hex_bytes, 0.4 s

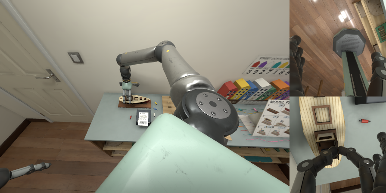R -136 617 547, -1 99 -16, -4 -16 -99, 0, tips 0 -8 144, 23 78 145, 0 6 146, -23 78 145. L -433 463 -14, 0 100 0, 63 0 78, 126, tips 0 76 145, 23 -74 147, 0 -74 147, -23 -74 147. Base. Head -51 49. Camera 766, 0 75 66, 100 0 0

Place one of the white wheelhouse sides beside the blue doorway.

8067F284E800800800FFF8007C782D800800800800850858800800800800800800800800800000800800800800800800800800800800800800800800800800800
